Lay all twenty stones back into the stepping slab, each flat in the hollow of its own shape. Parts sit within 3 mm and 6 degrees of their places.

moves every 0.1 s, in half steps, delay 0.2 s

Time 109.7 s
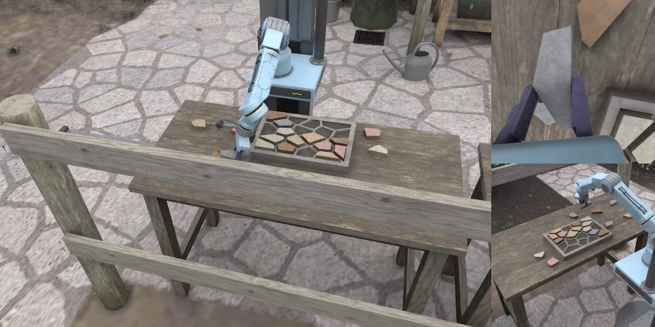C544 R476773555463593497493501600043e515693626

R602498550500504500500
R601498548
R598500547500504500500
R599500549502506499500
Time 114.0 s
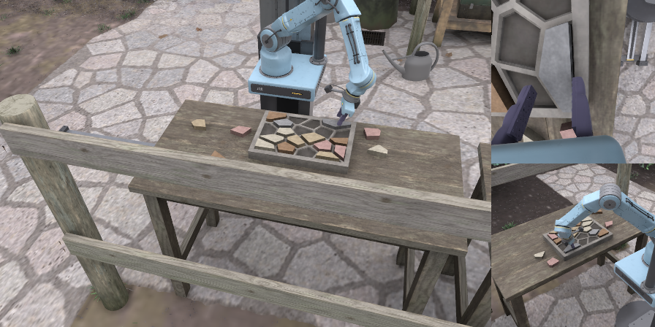C544 R579778605466594503517503599046e574677660

R582502477477576482500
R585502478478580480500e538532505
R585506478481580481500e541538505
R585514478486578481500e537542498
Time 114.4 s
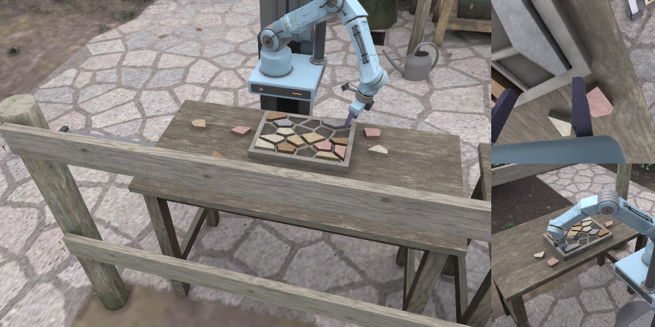C544 R595778601479598502564512576072e579681661

R580526476490578480500
R576534478491574482500
R557532486494554487500
R537522491499536491500
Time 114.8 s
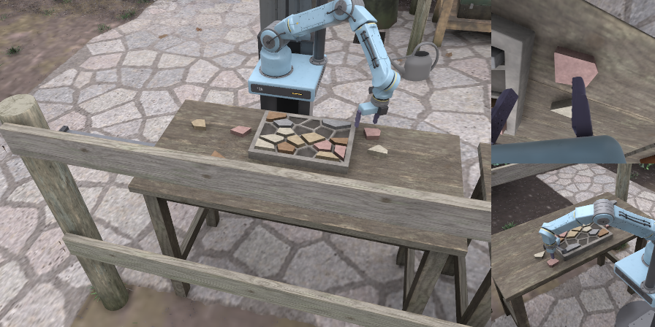C544 R612781597492600501595507531072e588690661

R518510496500518496500
R503502498499504498500
hold
hold
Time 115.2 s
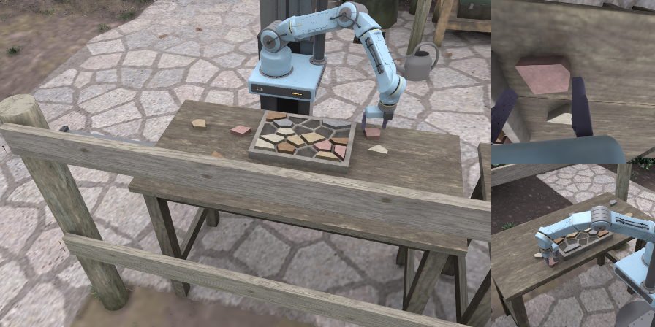C544 R621786594499600500600501502072e592697660

hold
hold
R500516500
R500532500
R500532500
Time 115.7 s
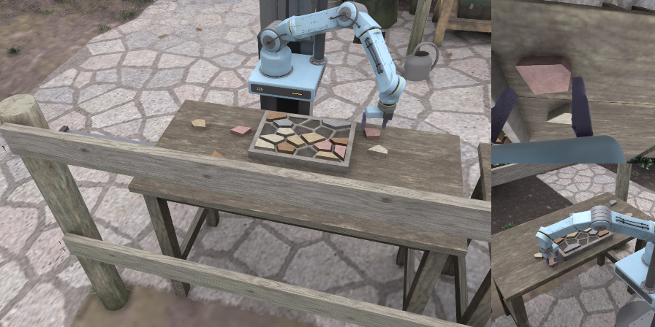C544 R621785594500600500600500502072e592697660

R500520500499500498500
R497510499
R496504500
hold
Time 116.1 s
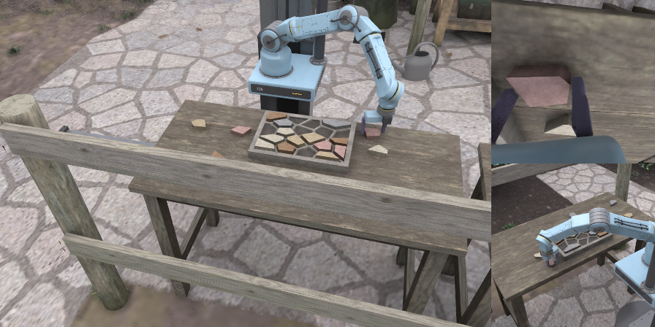C544 R621791594500600499600500502072e592700659

hold
R499500498500500500460
R499500498500500500460
R500500500500500500460
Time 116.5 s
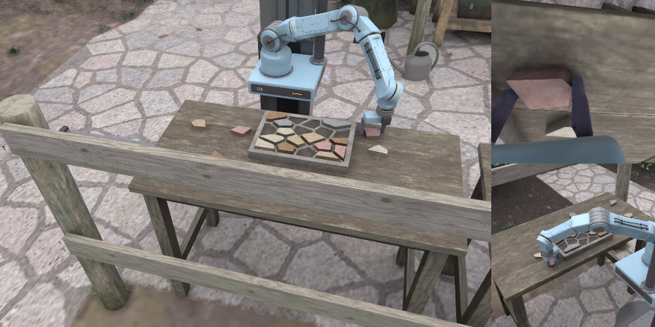C544 R620792595501600499600500502072e592700659

R500500500500500500460
R500500500500500500490
R500500500500500500490
R500500500500500500490
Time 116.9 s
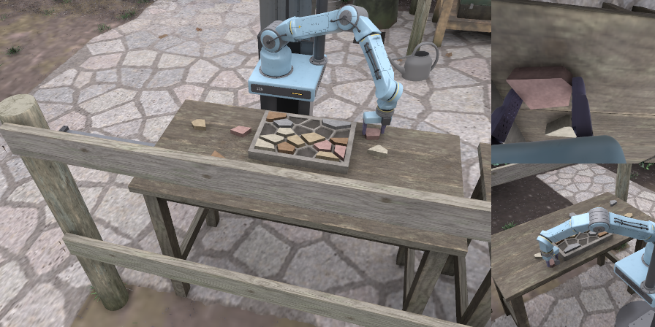C544 R620792594501600499600499502062e592700659

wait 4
R488476500500486500500
R474450500500470500500
R451426500500446500500
R436424502501426502500e440424502
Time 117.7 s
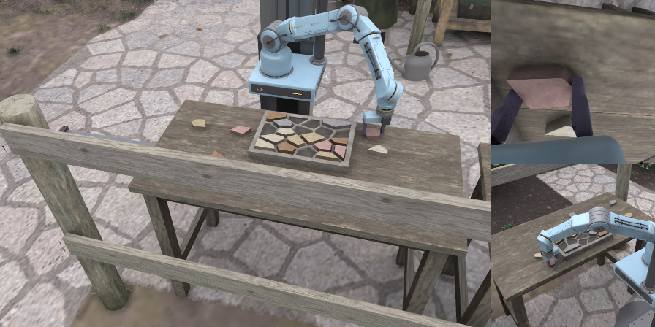C544 R619790594500600499600500506062e591698659

R426444502501418502500e436434495
R423470501503412501500e433448487
R421488502503410501500
R421496502500410500500
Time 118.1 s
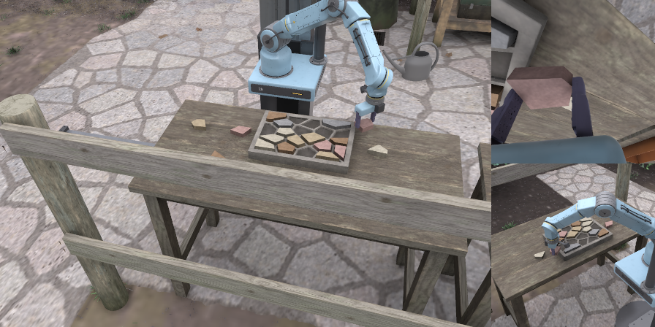C544 R606776595500600499584500554062e579683658

R421498502500412500500
R421498502500412500500
R421498502500410500500
R421498502500410500500e430478487
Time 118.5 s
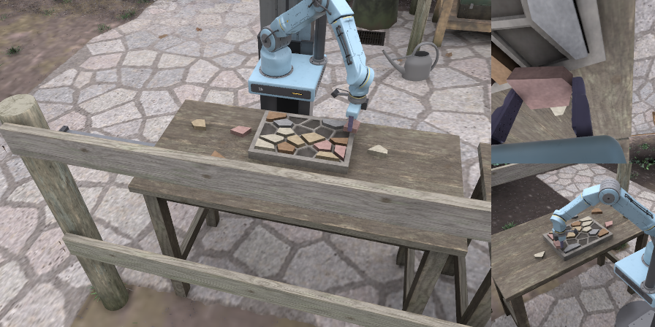C544 R589775595500600500532500595062e563675654

R421500502502412499500e432482488
R421502502501412497500e429484488
R420506500499412498500
R430506501500420500500
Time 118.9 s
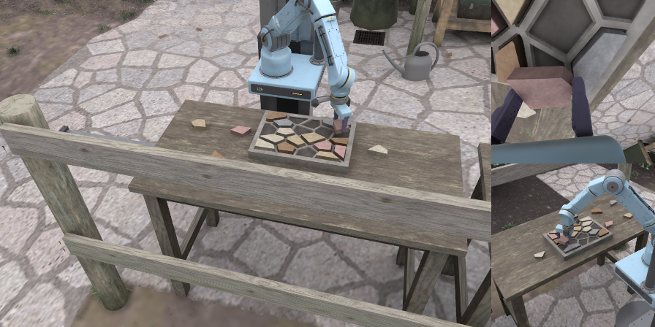C544 R572774595500600500465500594062e548670651

R447506502500438500500
R465504501499460498500
R484502501500482500500
hold
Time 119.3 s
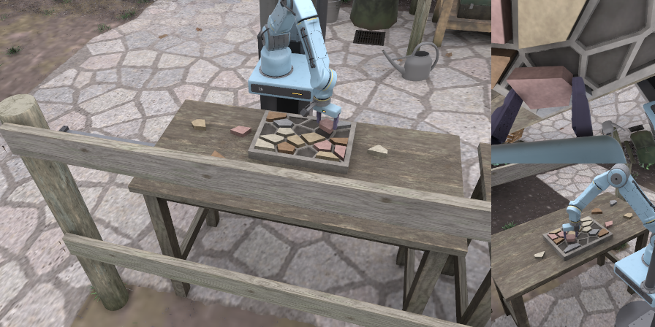C544 R556776595500600500419500558062e534668648

R502500499500500500500
hold
R500502500
R500512500502498499500
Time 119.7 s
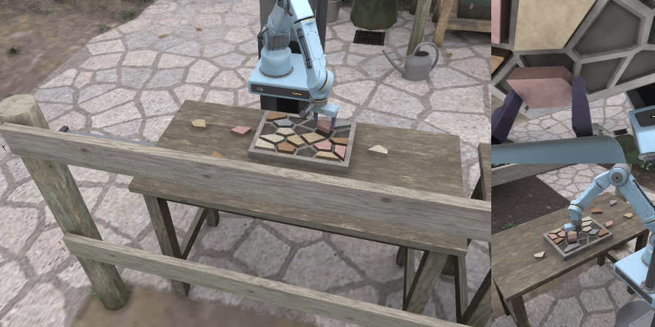C544 R554776595500600500414500551062e532668648

R500524500501498497500
R500528500
R501528502
R501522502
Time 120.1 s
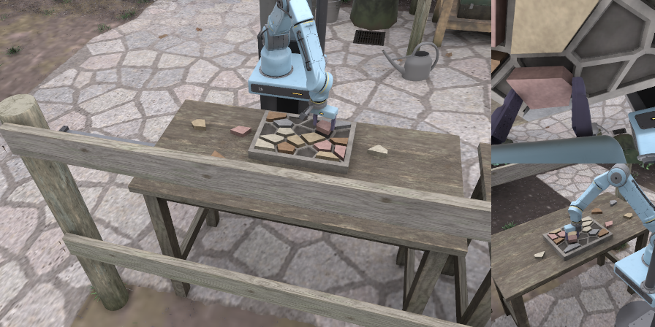C544 R554779595501600501414500551062e532670646

R500514500
R500506500
hold
hold
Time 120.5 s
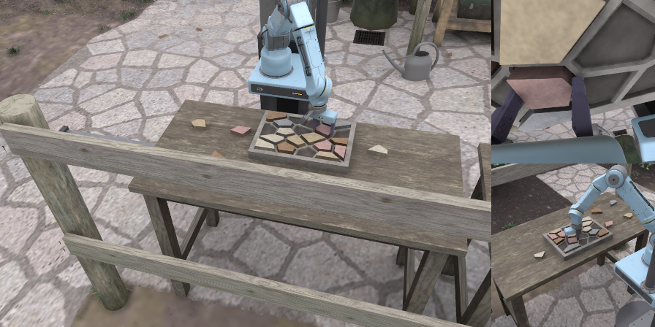C544 R554784595501600500414501551062e532672643

R500502500500500500510
R500502500500500500503
hold
hold
hold
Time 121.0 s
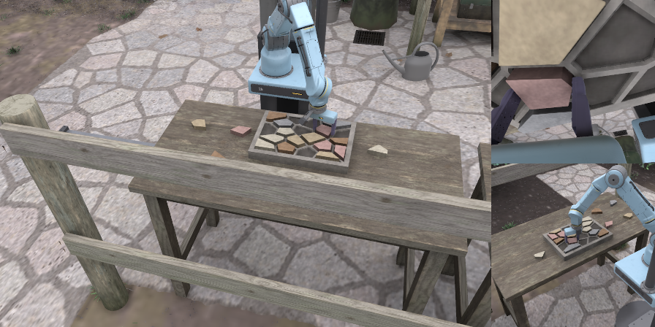C544 R554784595501600500414501551066e532672643

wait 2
R498476501
R496456498500502500500
R484464486500516500500
R468486468501536502505
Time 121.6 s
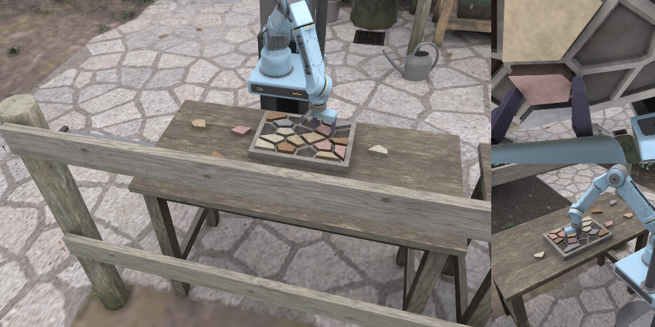C544 R554781595501600500414501551065e532671644

R445496445501562502500e497516483
R426500426500582500500e495526473
R415502416500592500500
R414502415501596502500
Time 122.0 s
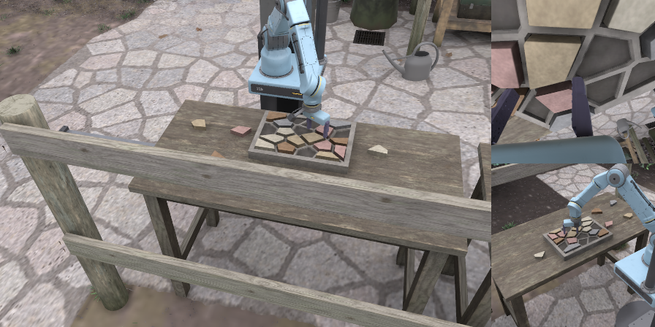C544 R545777586501600500438500578070e530671644

R415500416499596503500
R414500415499596503500
R414504415498596501500
R415508416498594501500
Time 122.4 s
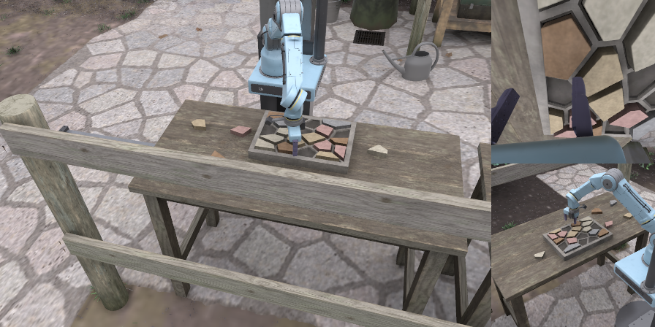C544 R526777567500600500506500600070e528680635

R420520420498590501500
R428532427500582500500
R440534441500568500500
R455528455498550501500
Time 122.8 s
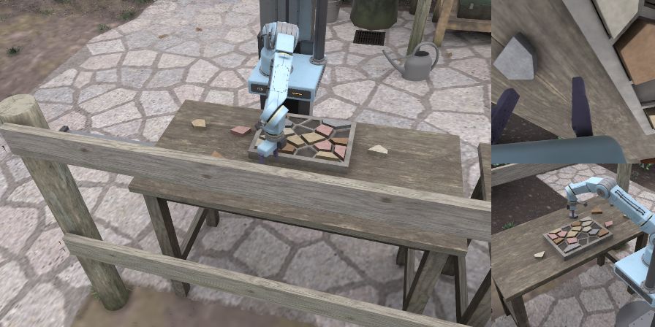C544 R510779551500600500564500577070e523697624

R477516474498528501500
R492508491
hold
hold
